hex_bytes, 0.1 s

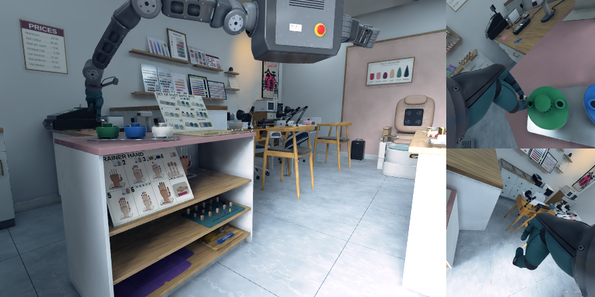R 476 -344 1613, 0 100 1, -24 -1 97, 11, tips 17 29 107, 17 65 108, 7 44 74, -10 40 66. L -577 13 1065, -2 100 0, 55 1 -83, 6, tips 15 -31 124, 16 -61 126, 7 -44 66, -10 -42 59. Base. Camera 916, 0 15 99, 100 0 0

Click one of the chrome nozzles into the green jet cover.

800800800800800800E3480080080080080080080080080080080080080280F814800800800FFF800800800800800800800800800800800800800800800
